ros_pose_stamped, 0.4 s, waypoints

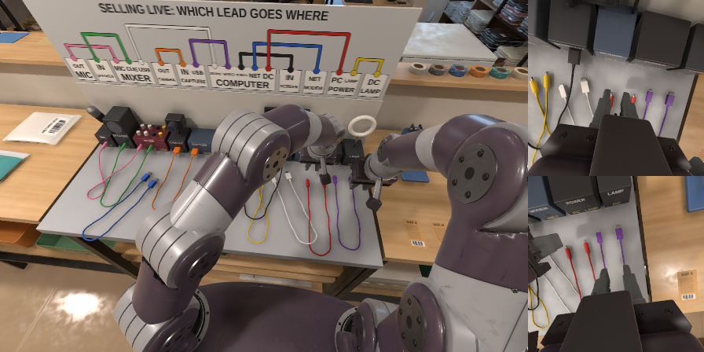R 440 -221 103, 34 1 -94, 1 -100 -1, 27. L 521 -94 75, 34 0 -94, 0 -100 0, 21. Base. Camera 17 4 649, 61 7 -79, 11 -99 0
right_pose: {position: {x: 0.4401, y: -0.2208, z: 0.1034}, orientation: {x: -0.985, y: -0.004, z: -0.172, w: 0.005}}
right_gripper: {position: 0.0265}
left_pose: {position: {x: 0.5215, y: -0.0941, z: 0.0750}, orientation: {x: 0.985, y: 0.002, z: 0.173, w: 0.000}}
left_gripper: {position: 0.0211}
base: {forward: 0.0000, left: 0.0000, turn_left: 0.000}

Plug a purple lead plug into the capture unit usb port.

right_pose: {position: {x: 0.4401, y: -0.2201, z: 0.1036}, orientation: {x: -0.985, y: -0.005, z: -0.172, w: 0.004}}
left_pose: {position: {x: 0.5216, y: -0.0924, z: 0.0751}, orientation: {x: 0.985, y: 0.000, z: 0.174, w: 0.000}}
base: {forward: 0.0009, left: -0.0695, turn_left: 0.001}
